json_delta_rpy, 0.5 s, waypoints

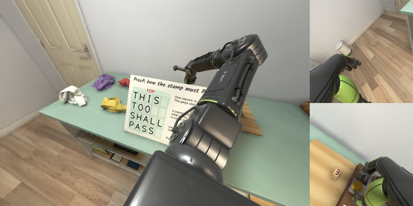R 196 -800 59, 0 1 -100, 11 -99 -1, 34, tips 15 22 125, 24 71 126, 6 71 125, -10 40 62, -22 39 56. L 524 268 245, 0 0 -100, -100 0 0, 96, tips 15 12 123, 21 -106 124, 4 -106 125, -13 -107 122, -28 -104 102. Base. Head -60 40. Camera 63 -75 486, 38 -66 -65, -87 -50 0

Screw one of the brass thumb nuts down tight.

{"right": {"position": {"x": -0.9, "y": -0.5, "z": -4.4}, "rotation": {"roll": -0.3, "pitch": -0.5, "yaw": 25.7}, "grip": 0.34, "thumb": {"thumb_x": 0.0, "thumb_y": 0.6, "thumb_z": -0.1}, "index": {"index_x": -0.3, "index_y": -1.0, "index_z": -0.3}, "middle": {"middle_x": 0.0, "middle_y": 0.6, "middle_z": -0.2}, "ring": {"ring_x": 0.0, "ring_y": -0.1, "ring_z": 3.7}, "little": {"little_x": 1.0, "little_y": 0.0, "little_z": 2.5}}, "left": {"position": {"x": -0.5, "y": -0.4, "z": 0.4}}, "base": {"forward": -0.1, "left": -0.1, "turn_left": 0.0}, "head": {"pan": 0.1, "tilt": -0.1}}
